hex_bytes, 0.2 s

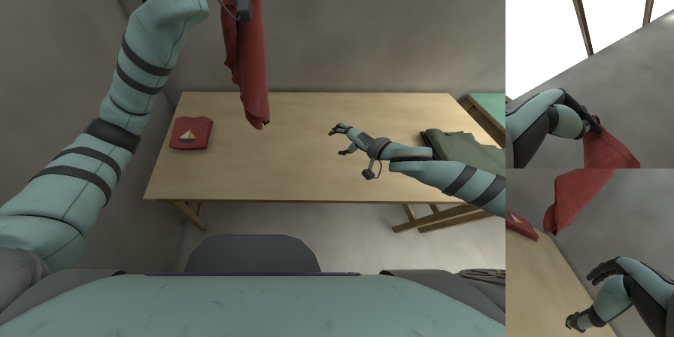R 286 444 376, -25 86 44, -42 -50 75, 60, tips 12 3 104, 18 75 106, 4 76 105. L -4 37 470, 40 35 85, -15 94 -31, 0, tips 9 -48 99, 16 -30 100, 3 -56 104. Base. Head 0 56. Camera 656, 0 85 52, 100 0 0

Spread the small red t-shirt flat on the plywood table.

80080080080080080040E800800800800800800800800800800800800800800800FFF800800800800800800800800800800800800800800
